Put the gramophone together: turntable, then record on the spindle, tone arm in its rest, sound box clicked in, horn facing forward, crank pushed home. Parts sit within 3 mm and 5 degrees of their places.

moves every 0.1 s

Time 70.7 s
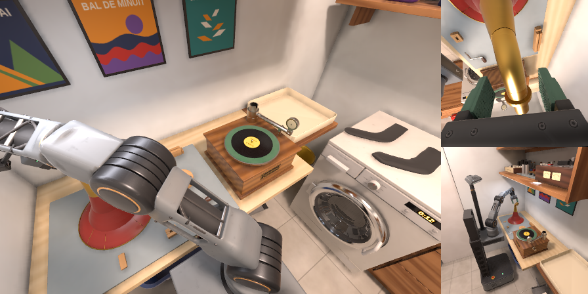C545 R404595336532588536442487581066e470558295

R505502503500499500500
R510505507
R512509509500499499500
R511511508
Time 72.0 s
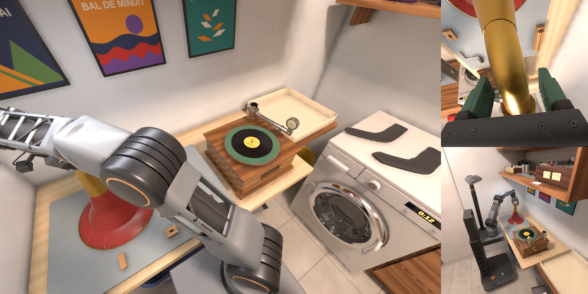C545 R410601340532587537441488580064e475554296

R500500500500500500460
R500500500500500500460
R500500500500500500460
R500500500500500500462
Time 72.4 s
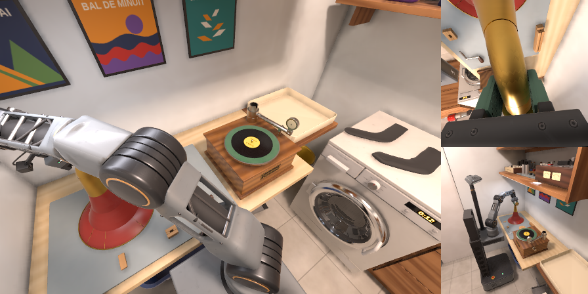C545 R410601340532587537441488580038e475554296

hold
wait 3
R500494500500499500500
R500489501500496501500
R498489502500490501500
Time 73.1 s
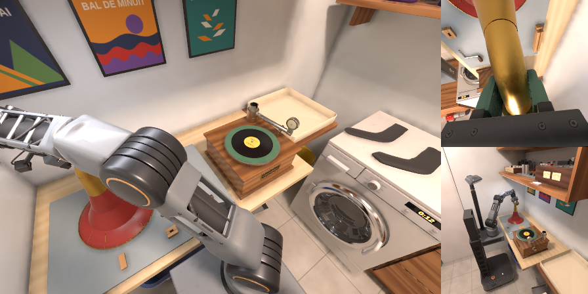C545 R410599341531588537439488578038e476553296

R496493504500484501500
R494495505500479500500
R493496505501477500500
R493496505501476501500
